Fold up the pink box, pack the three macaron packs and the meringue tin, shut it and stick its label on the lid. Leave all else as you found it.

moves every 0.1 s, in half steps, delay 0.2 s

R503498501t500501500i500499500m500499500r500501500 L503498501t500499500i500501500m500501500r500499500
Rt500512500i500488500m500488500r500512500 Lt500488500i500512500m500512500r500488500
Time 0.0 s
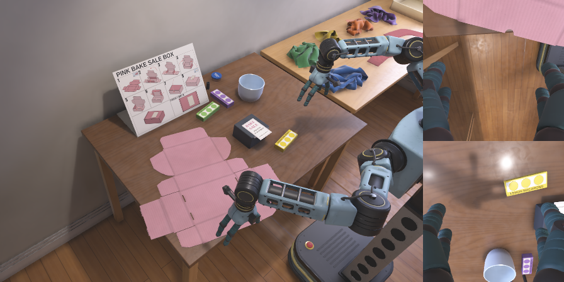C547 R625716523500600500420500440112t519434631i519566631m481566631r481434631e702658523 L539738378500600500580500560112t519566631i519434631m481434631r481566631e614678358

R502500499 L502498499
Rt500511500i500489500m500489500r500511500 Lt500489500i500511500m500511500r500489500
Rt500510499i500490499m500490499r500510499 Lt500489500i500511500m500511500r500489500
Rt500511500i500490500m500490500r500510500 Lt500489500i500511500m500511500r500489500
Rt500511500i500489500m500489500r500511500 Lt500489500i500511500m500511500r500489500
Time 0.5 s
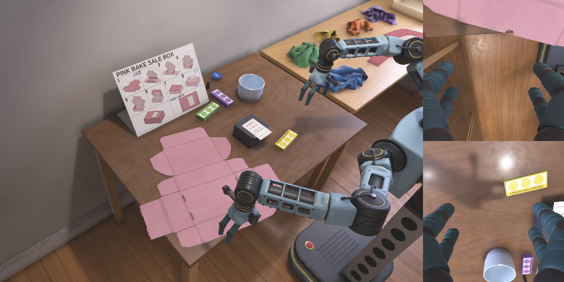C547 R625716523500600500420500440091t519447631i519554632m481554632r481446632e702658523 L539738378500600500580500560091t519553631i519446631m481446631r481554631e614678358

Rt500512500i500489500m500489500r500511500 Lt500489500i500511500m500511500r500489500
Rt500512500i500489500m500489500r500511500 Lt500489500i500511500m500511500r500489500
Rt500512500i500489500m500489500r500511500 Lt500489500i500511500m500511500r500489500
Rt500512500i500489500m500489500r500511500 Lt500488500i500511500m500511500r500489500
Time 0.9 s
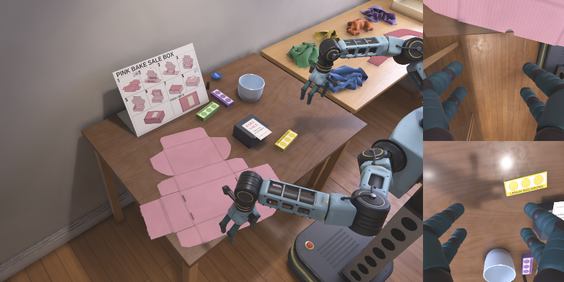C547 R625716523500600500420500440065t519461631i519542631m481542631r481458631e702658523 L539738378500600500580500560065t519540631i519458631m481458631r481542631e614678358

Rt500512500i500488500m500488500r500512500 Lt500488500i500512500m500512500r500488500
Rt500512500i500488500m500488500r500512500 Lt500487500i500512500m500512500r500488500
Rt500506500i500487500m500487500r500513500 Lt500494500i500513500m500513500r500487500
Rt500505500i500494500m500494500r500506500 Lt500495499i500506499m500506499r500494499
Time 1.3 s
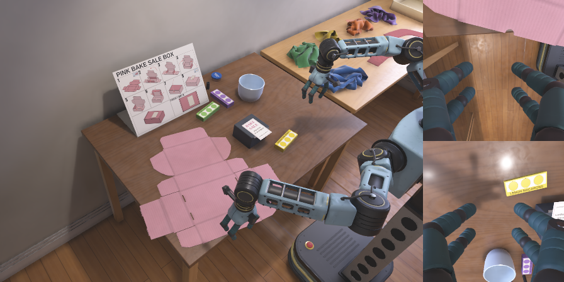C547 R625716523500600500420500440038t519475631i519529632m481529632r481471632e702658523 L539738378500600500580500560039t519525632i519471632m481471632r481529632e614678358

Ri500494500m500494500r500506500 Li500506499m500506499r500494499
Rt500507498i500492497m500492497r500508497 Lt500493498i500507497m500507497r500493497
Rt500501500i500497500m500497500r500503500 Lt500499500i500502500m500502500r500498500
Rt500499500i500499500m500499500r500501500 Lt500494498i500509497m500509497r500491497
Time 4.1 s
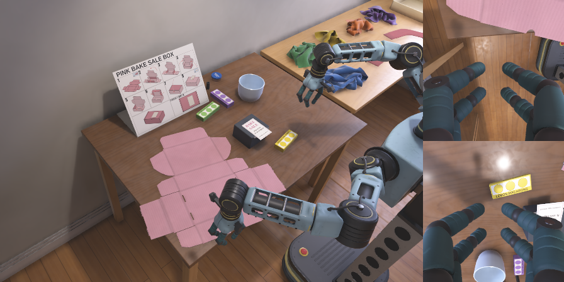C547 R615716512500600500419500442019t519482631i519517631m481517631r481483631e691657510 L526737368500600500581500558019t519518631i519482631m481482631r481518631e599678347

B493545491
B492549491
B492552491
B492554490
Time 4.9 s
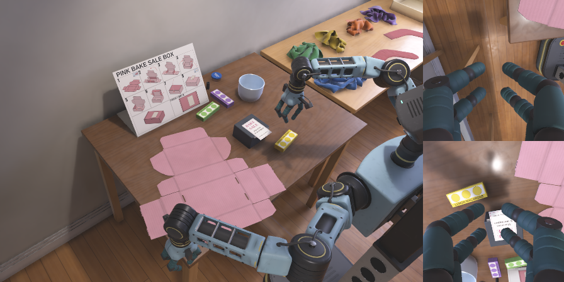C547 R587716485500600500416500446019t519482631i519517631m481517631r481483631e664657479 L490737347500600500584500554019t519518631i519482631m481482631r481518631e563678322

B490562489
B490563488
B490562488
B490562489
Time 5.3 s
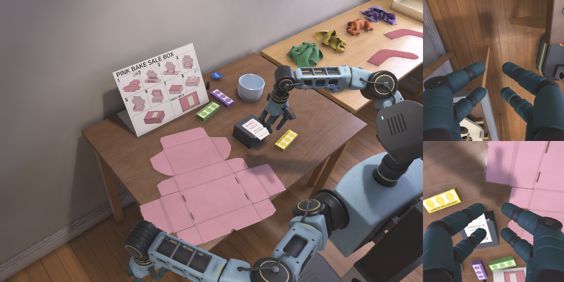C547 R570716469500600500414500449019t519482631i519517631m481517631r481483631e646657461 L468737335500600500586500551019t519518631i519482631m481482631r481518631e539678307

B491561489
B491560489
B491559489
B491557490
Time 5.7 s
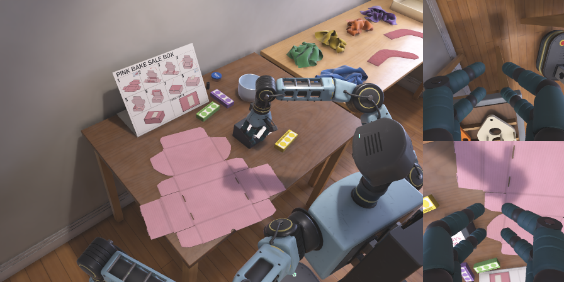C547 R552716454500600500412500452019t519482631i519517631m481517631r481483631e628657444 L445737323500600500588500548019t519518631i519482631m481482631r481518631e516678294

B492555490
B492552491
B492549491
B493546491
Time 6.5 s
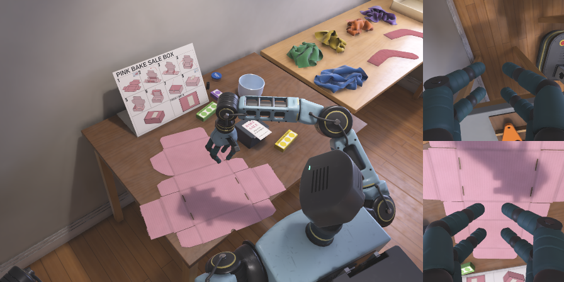C547 R522716432500600500410500457019t519482631i519517631m481517631r481483631e597657417 L408737307500600500590500543019t519518631i519482631m481482631r481518631e477678273

B496527495
B496523496
B497518497
B498513498
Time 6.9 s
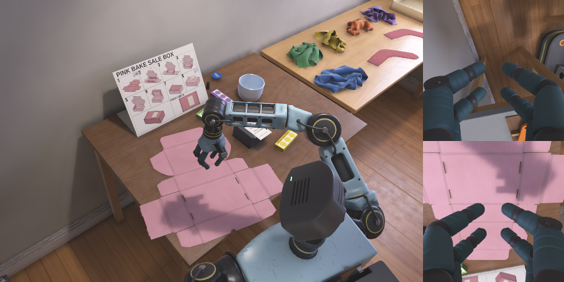C547 R513716426500600500409500459019t519482631i519517631m481517631r481483631e588657410 L398737303500600500591500541019t519518631i519482631m481482631r481518631e466677268

B499508499
hold
hold
hold
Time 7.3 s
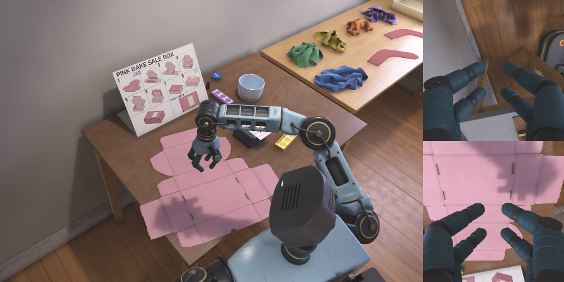C547 R510716424500600500409500459019t519482631i519517631m481517631r481483631e586657407 L394737301500600500591500541019t519518631i519482631m481482631r481518631e463677266

hold
hold
hold
R500500496497498502500
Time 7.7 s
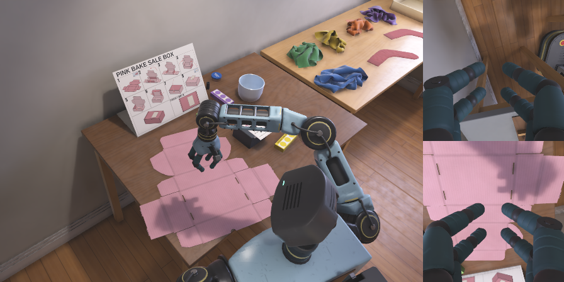C547 R510716424500600500409500459019t519482631i519517631m481517631r481483631e585657407 L395737301500600500591500541019t519518631i519482631m481482631r481518631e463678266

R494502487489492509500
R482504471478484521500e511506514
R467502452466476536500e520508520
R454494435455470552500e530512528
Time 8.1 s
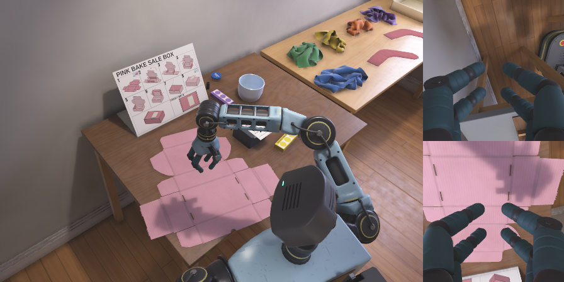C547 R509717422496600495411494456019t519482631i519517631m481517631r481483631e586658409 L394737301500600500591500541019t519518631i519482631m481482631r481518631e463678266

R439474423445468570500e541520538
R429446422438470589500e552528545
R424412437440482607500e563534550
R429380469443500619500e575542554
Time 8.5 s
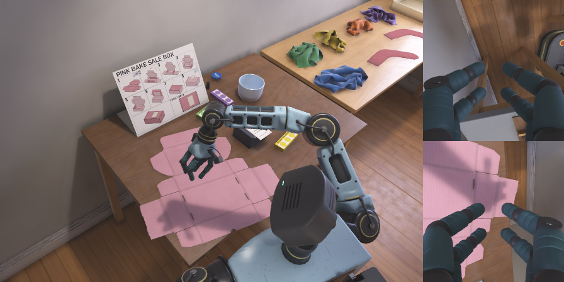C547 R498714410466587465429451449019t519482631i519517631m481518631r481483631e592660414 L394737301500600500591500541019t519518631i519482631m481482631r481518631e463677266

R441358519450524624500e585548552
R460354580458552617500e594558552
R492378640466580600500e603566546
R530428689475602568500e606572540
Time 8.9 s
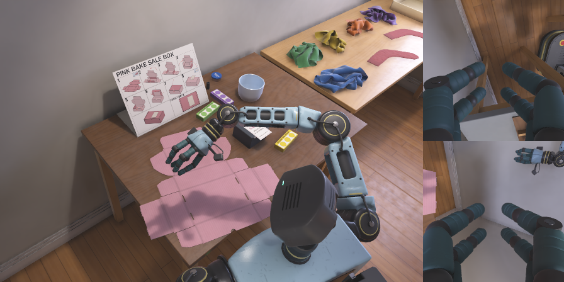C547 R486691409420534451477407472019t519482631i519518631m481518631r481483631e605667422 L394737301500600500591500541019t519518631i519482631m481482631r481518631e463678266

R571500713479612527500e615576529
R612580706481610486500e619576517
R651644682487596449500e615576505
R683696647493574414500e613576495
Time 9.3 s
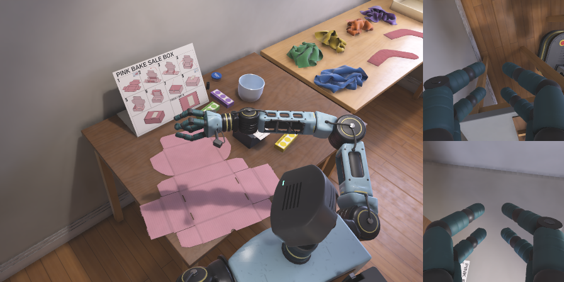C547 R493685442400506503494401492019t519482631i519518631m481518631r481482631e624678427 L395737301500600500591500541019t519518631i519482631m481482631r481518631e463678266

R702722599496542393500e605572486
R696708551500508391500e581554482
R681682513498480400500e565544480
R663654484494460412500e554538480
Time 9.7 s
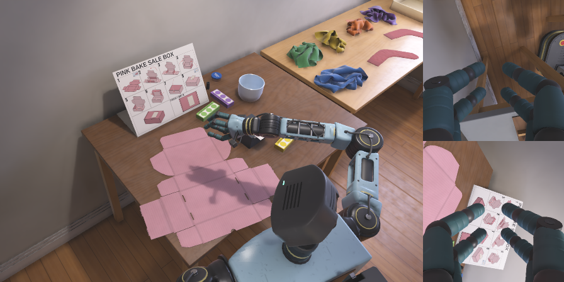C547 R524718463421551534446416503020t519482631i519518631m481518631r481482631e641690425 L395737301500600500591500541019t519518631i519482631m481482631r481518631e462678266

R647628464487448428500e545534481
R633604449481442441500e539530483
R616580441480440453500
R599558440479444466500
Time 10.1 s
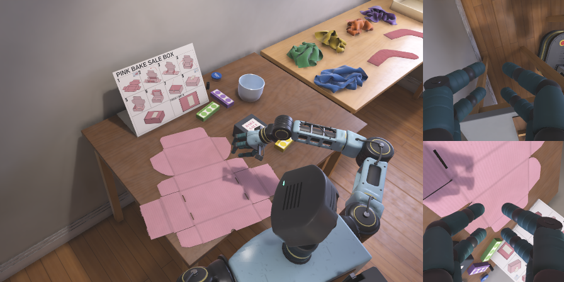C547 R549742458445583514416446489020t519482631i519518631m481518631r481482631e650696421 L394737301500600500591500541019t519518631i519482631m481482631r481518631e462678266

R582542443481450477500
R565528454483460485500
R547518466487470491500
R529508479490480495500
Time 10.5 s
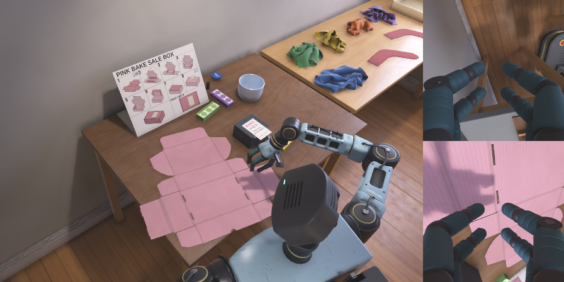C547 R564751449458590490415457469020t519482631i519518631m481518631r481482631e655698419 L395737301500600500591500541019t519518631i519482631m481482631r481518631e462677266

hold
hold
hold
hold
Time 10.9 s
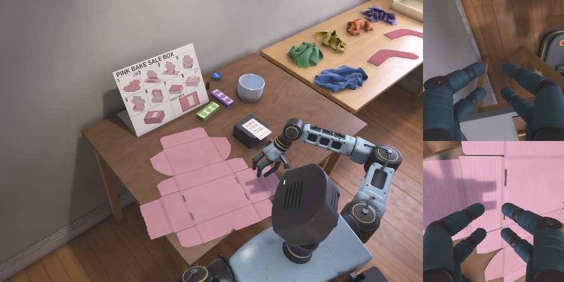C547 R567752446461591483417458464020t519482631i519518631m481518631r481482631e655699418 L395737301500600500591500541019t519518631i519482631m481482631r481518631e462677266

L503498501
L502502515504498500500
L503508546515496498500
R502500499 L505516589528494496500
L511522637544490491500e473522522
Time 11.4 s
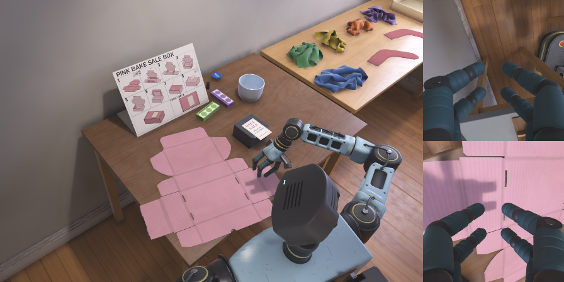C547 R567752446461591483417458464020t519482631i519518631m481518631r481482631e655699418 L395738304501600502591498542019t519518631i519482631m481482631r481518631e462678267

L520522684559482484500e466530529
L533514728574474475500e458534538
L550496762584464461500e450540548
L567474785591454442500e449552554
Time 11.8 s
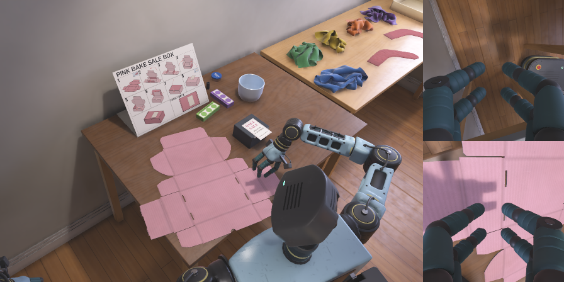C547 R567752446462591483417458464020t519482631i519518631m481518631r481482631e655700418 L397742332507595531586478546019t519518631i519482631m481482631r481518631e456682271

L580450795595444418500e446560565
L586424793593436393500e448568575
L582406779586430367500
L574402756574428340500
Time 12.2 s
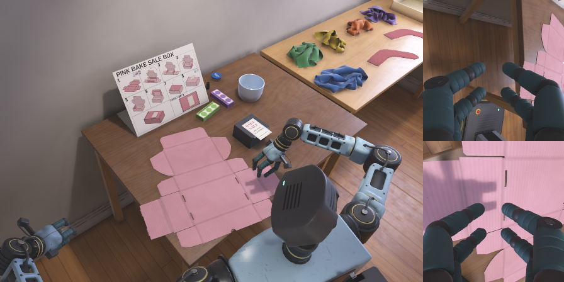C547 R567752446462591483417458464020t519482631i519518631m481518631r481482631e655699418 L410735381524560577552426542020t519518631i519482631m481482631r481518631e448691282

L561414731556428315500
L555446707535434293500
L555490683515444280500
L569536662495454278500
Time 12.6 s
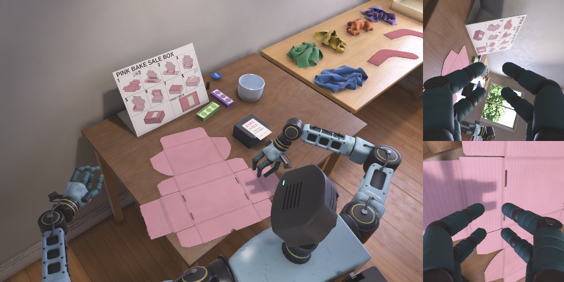C547 R567752446462591483417458464020t519482631i519518631m481518631r481482631e655700418 L422719422518506598451414514020t519518631i519482631m481482631r481518631e442705298

L597576642473466285500
L625610622451474304500e516560611
L624638594426478346500e517534610
L605654557401486397500e515504606
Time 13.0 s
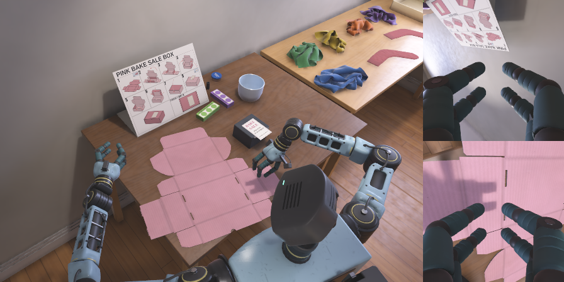C547 R567752446462591483417458464020t519482631i519518631m481518631r481482631e655700418 L434728447499507600402518498020t519518631i519482631m481482631r481518631e442717316

L588646515390502439500e512476601
L579616479392516464500e510458591
L577580454399526474500e513450584
L573544440409532480500e515444576
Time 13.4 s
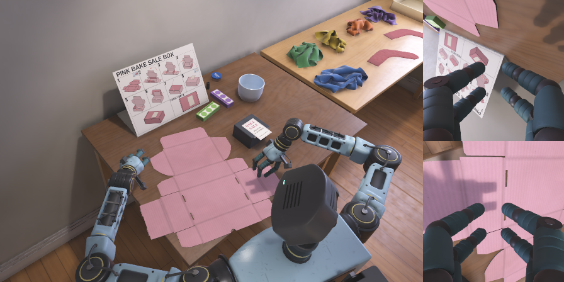C547 R567752446461591483417458464020t519482631i519518631m481518631r481482631e655699418 L450754453510559580420552471020t519518631i519482631m481482631r481518631e445716332

L567512434422534481500e516444566
L557490433434532482500e516450559
L549476438445530485500e516456544
L538470448458526486500e515462538
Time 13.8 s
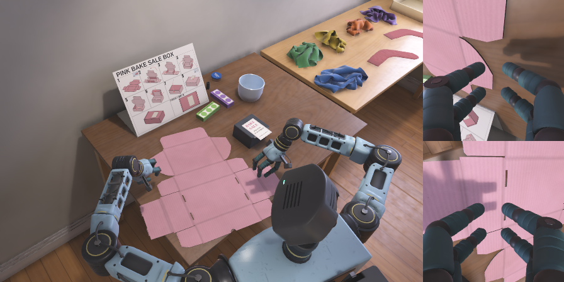C547 R567752446461591483417458464020t519482631i519518631m481518631r481482631e655700418 L462760442529586542419545462020t519518631i519482631m481482631r481518631e447708342

L526472460470520490500e512472530
L515480472480512494500e509482518
L508488483e506492513
L504494491494504499500e504494507
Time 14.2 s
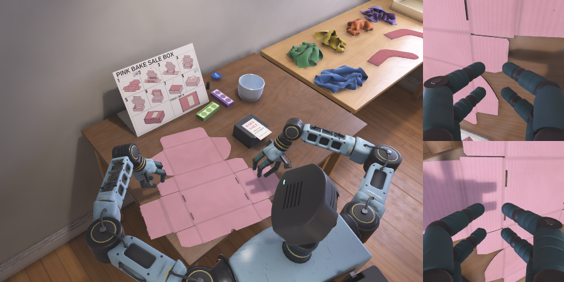C547 R567752446461591483417458464020t519482631i519518631m481518631r481482631e655699418 L467756434538590520417543463020t519518631i519482631m481482631r481518631e448702346

L501496497
hold
L499500498500500500500
L501500497
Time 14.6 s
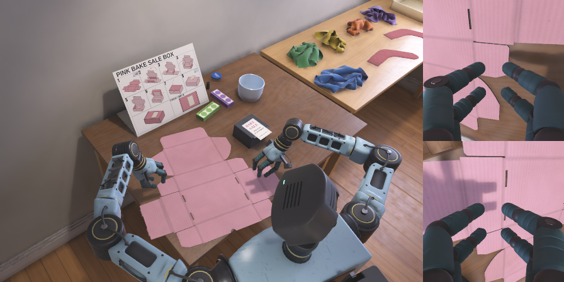C547 R567752446461591482417458464020t519482631i519518631m481518631r481482631e655699418 L467755433539591517417542464020t519518631i519482631m481482631r481518631e449702347

R494502513 L502510499
R479512549 L506536498
R462524586 L508558497500498500500
R452530611503500501500e407510547 L506564498
R450536612e401514542 L506556498
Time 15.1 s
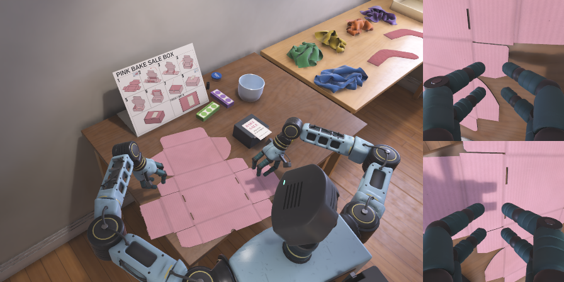C547 R566753450461591482417457464020t519482631i519518631m481518631r481482631e650700421 L468759433539591517417542464020t519518631i519482631m481482631r481518631e449704347

R458546595e409518532 L503538498
R470554569e426524521 L502524496
R482554542e448524512 L502512496
R491546523e467520507
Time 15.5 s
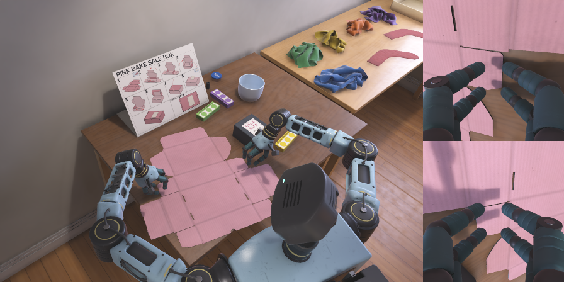C547 R558759468461590482417457463020t519482631i519518631m481518631r481482631e635703427 L468767433539591517417542463020t519518631i519482631m481482631r481518631e450706348

R496534509
R499524503
hold
hold
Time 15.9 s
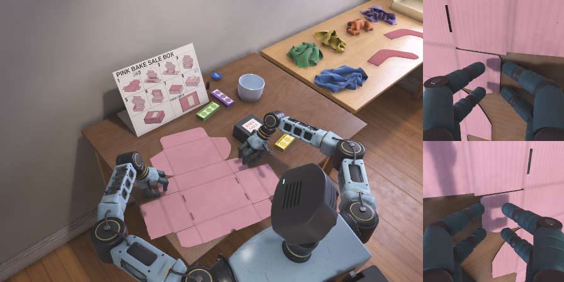C547 R556767472461591483417458463020t519482631i519518631m481518631r481482631e632706428 L469769433539591517417542463020t519518631i519482631m481482631r481518631e450707348

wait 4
R501498497
L499500498
hold
hold
L501498497
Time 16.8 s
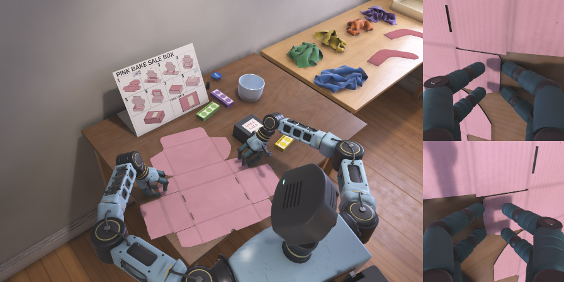C547 R556768472461591483417458463020t519482631i519518631m481518631r481482631e632706428 L468769433539591517417542463020t519518631i519482631m481482631r481518631e450707348

hold
hold
R501502497 L501502497
R501504497 L501504497
R499504498 L501506497
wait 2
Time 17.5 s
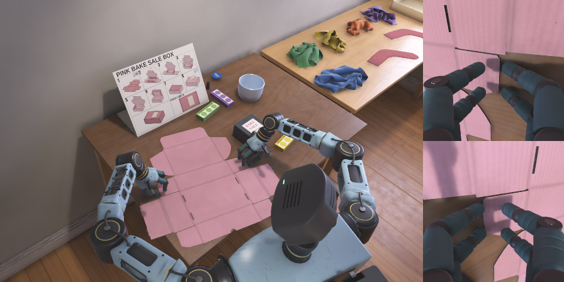C547 R556769472461591483417458463020t519482631i519518631m481518631r481482631e632706428 L468769433539591517417542463019t519518631i519482631m481482631r481518631e450707348

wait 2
Lt500502501r500502501
R501502497
hold
Lt500503501
Rr500499500
Lr500503501
hold
Rt500499501 Lt500503501
R496502498 L504502500
R491500494 L511500502t500504501
R486500492r500498500 L515500505
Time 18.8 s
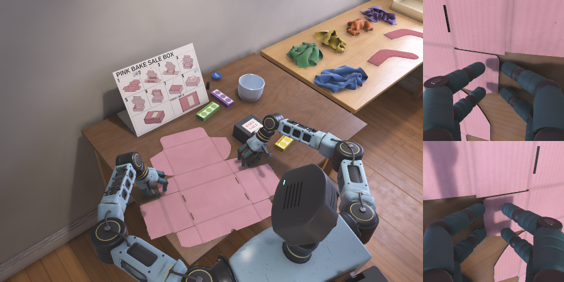C547 R556769472461591483417458463019t519483631i519518631m481518631r481483631e631706428 L468769433538591517417542463019t519517631i519482631m481482631r481517631e450707348

R483498492r500499500 L519500507r500502501
R486492492t500498500 L518494505
R490484492 L514486503t500501501
R491476494r500501500 L511478502
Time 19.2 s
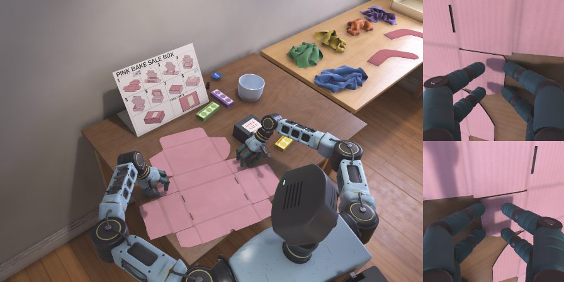C547 R554769472462591483417458463019t519482631i519518631m481518631r481481631e630706428 L470768434538591517417542463022t519520631i519482631m481482631r481520631e450707349

R491466494t500501500 L511468502t500498500r500498500
R487458491t500502500 L514458503t500496499r500496499
R483452487t500504500 L520452506
R473450484t500505499r500505499 L531448511t500494498r500494498
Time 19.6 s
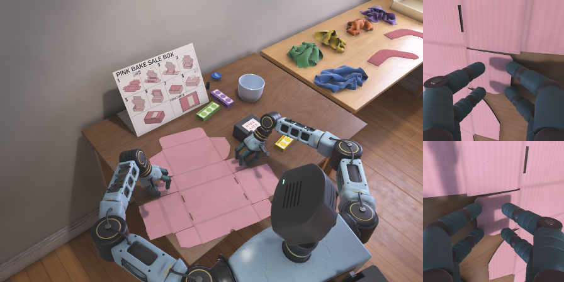C547 R553765471462591484417458463023t519478632i519518631m481518631r481479632e630705429 L471765434538591517417542463024t519523633i519482631m481482631r481523633e450706349

R463450479t500506499r500506499 L541450517t500493498r500493498
R453456475t500507498r500507499e474480504 L550454523t500492498r500492498e514478522
R444464471t500508498r500507498e467480507 L558464525t500493498i500504499m500504499r500491498
R439480470t500508498r500507498 L565478528t500491497i500509497m500509497r500487496
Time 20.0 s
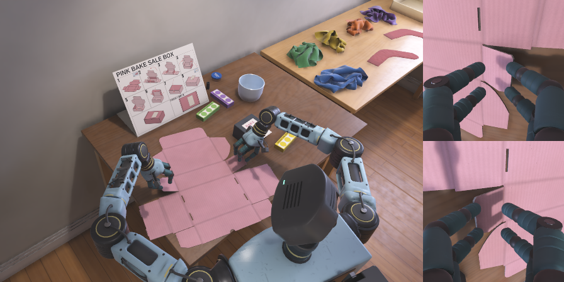C547 R549756469462591484417459463024t519478632i519518631m481518631r481479632e628701429 L475756436537591517417541463024t518522632i519482631m481482631r481523632e451702351

R435494468t500506499 L567492531t500493498i500510497m500510497r500489497
R436506470 L566504529t500496499i500509497m500509497r500491497
R439518470t500498502r500497502 L563514529r500496500
R442530473t500495503r500494503 L559524526t500504502i500499500m500499500r500501501
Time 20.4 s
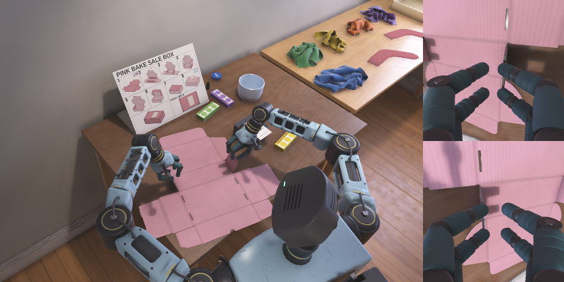C547 R540751465462591484417458463012t519489629i519518631m481518631r481489629e622699430 L485751440538591517417541463004t518510628i519490629m481490629r481509628e455700356

R448540474t500492503r500491503 L555534524t500512505i500489504m500490504r500511504e526510526
R454550477t500489504r500489504 L549544521t500514505m500490503r500512504
R461558480t500487504r500486504 L544554517t500516506i500492503r500514505
R469564484t500485505r500484505 L536562515t500518506m500496501r500515505
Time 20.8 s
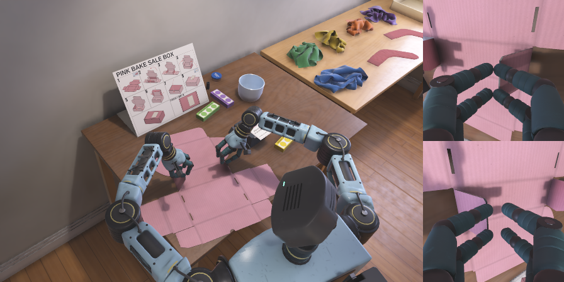C547 R529754460461591483417458463009t519492628i519518631m481518631r481492628e616701430 L494754445539591517417542463004t518508627i519488629m481488629r481508628e459702361

R470554486t500490502r500494501 L532554513t500505502r500512503
R480538487r500501500 L523540507t500498499i500499500r500504500
R489522490t500497500r500503499 L515524502t500495498r500498499
R497510495t500500499 L507510500t500496498r500495499
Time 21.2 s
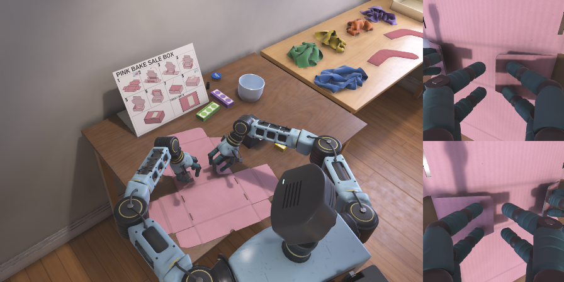C547 R524764458461591483417458463024t519478633i519518631m481518631r481479632e611705430 L500764448539591517417542463024t518523633i519483631m481483631r481522632e462706364

Rt500501500 Lr500495499
Rt500502500
Rt500502500
R504488500t500503500 L494486494r500499500
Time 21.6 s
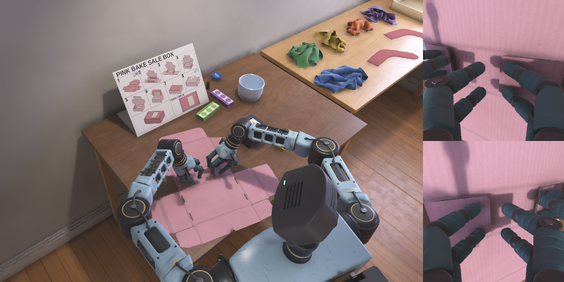C547 R523766458462591483417458463024t518478631i519518631m481518631r481481631e611706430 L501766448538591517417542463020t518519631i519482631m481482631r481518631e463706364

R518458505 L482456490
R539424513t500502500 L463426479t500500501
R564404519t500502500e554456503 L444404464r500501501e461454465
R585404515 L434404445r500501500
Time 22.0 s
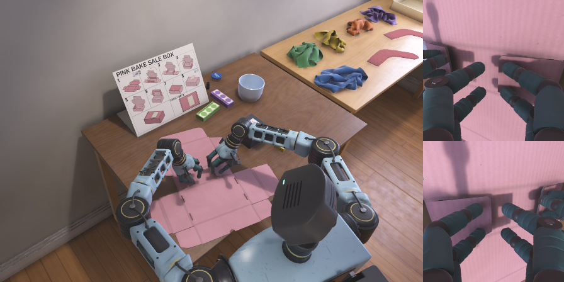C547 R525762459461591483417458463021t518481631i519518631m481518631r481481631e614704430 L499763447539591517417542463020t518518631i519482631m481482631r481517631e461704362

R601416502 L434414426r500501500
R611442473 L449440400
R616472436 L474470372
R618496406e635498459 L495496350
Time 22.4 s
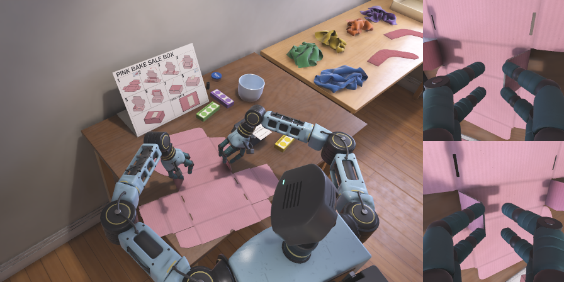C547 R538748460461591484417458463019t518482631i519518631m481518631r481481631e629697429 L489748438538591518417542463020t518518632i519482631m481482631r481518631e451698351

R618510387e636502445 L508510336
R617516381e626500434 L514516332
R617518378 L516520331
R608528387 L519528343
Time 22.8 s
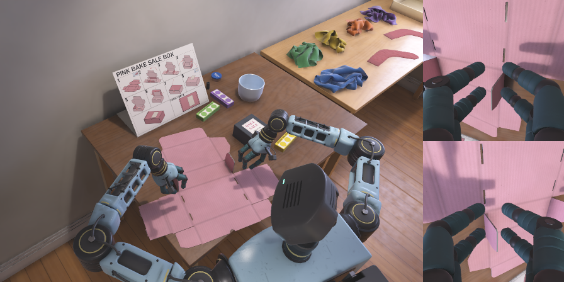C547 R557747446460591485417458463019t518482631i519518631m481518631r481481631e651697420 L487746415538591518417542463020t518518632i519482631m481482631r481518631e441698328

R592542399 L519542362
R571564415 L520562390
R549584436 L520584419
R530580455 L516580447
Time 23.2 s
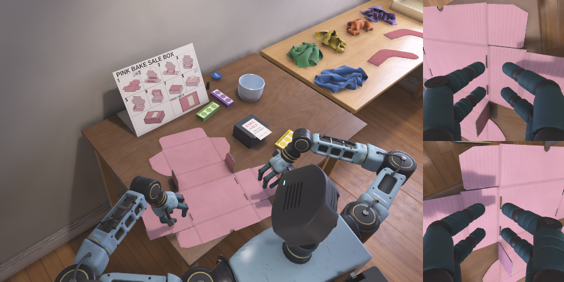C547 R574752428460591485417458463019t518482631i519518631m481518631r481481631e668699407 L489751390538591518417542463020t518518632i519482631m481482631r481518631e440700307

R516552473 L511552472
L506524487
hold
hold
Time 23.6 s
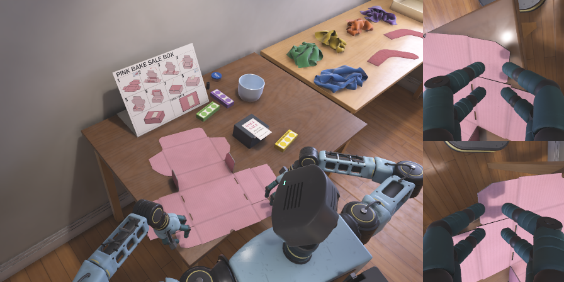C547 R579763421461591484417458463019t518482631i519518631m481518631r481481631e671701403 L492763382539591517417542463020t518518632i519482631m481482631r481518631e441702302

R502500499
R500502500 L501502497
R497516499 L500516496
R495532496 L500530496
R492534495 L501532497
